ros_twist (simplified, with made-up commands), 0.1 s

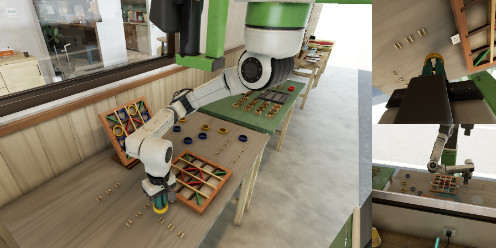R 505 251 65, 0 0 -100, -25 -97 -1, 11. Base. Camera 175 571 650, 51 -70 -51, -80 -60 2

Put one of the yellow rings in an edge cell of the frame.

twist: {linear: {x: 0.067, y: -0.194, z: 0.002}, angular: {x: 0.00, y: 0.00, z: 0.00}}
gripper: {position: 0.014}
cmd_vel: {linear: {x: 0.000, y: 0.000}, angular: {z: 0.00}}
